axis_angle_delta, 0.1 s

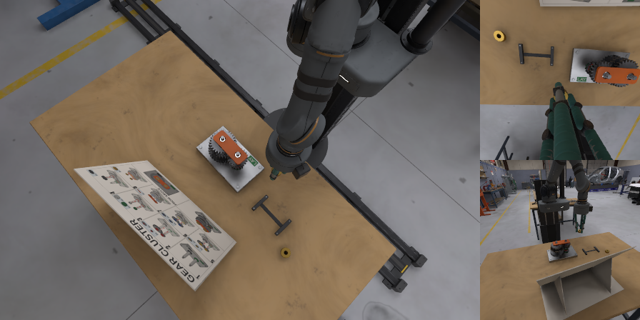R 460 159 172, 0 1 -100, 73 -68 -1, 30. Base. Camera 721 246 953, -24 -22 -94, -74 67 3

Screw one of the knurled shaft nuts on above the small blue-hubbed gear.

position: 1.6 -4.9 0.3; rotation: -0.24 0.00 0.97 2.1; gripper: 2.2
base: 0.0 0.0 0.0
